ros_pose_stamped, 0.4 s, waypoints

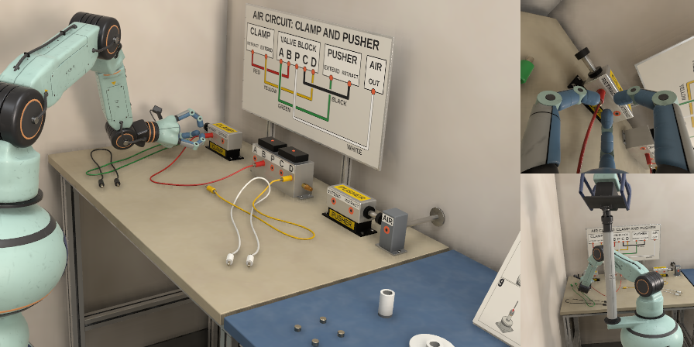R 623 365 66, 99 -5 -10, 1 -87 50, 23, tips 0 -20 133, 17 9 132, -17 9 133. Base. Camera -370 -1398 671, 53 78 -34, 83 -55 4
pose: {position: {x: 0.6228, y: 0.3654, z: 0.0661}, orientation: {x: 0.721, y: 0.175, z: 0.644, w: 0.188}}
gripper: {position: 0.0226}
thumb: {thumb_x: 0.0000, thumb_y: -0.0198, thumb_z: 0.1326}
index: {index_x: 0.0168, index_y: 0.0090, index_z: 0.1324}
middle: {middle_x: -0.0167, middle_y: 0.0092, middle_z: 0.1325}
base: {forward: 0.0000, left: 0.0000, turn_left: 0.000}

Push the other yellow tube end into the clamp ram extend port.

pose: {position: {x: 0.5969, y: 0.3484, z: 0.0941}, orientation: {x: 0.768, y: 0.247, z: 0.560, w: 0.187}}
gripper: {position: 0.0269}
thumb: {thumb_x: 0.0000, thumb_y: -0.0218, thumb_z: 0.1325}
index: {index_x: 0.0188, index_y: 0.0110, index_z: 0.1324}
middle: {middle_x: -0.0186, middle_y: 0.0112, middle_z: 0.1324}
base: {forward: -0.0001, left: 0.0000, turn_left: 0.000}
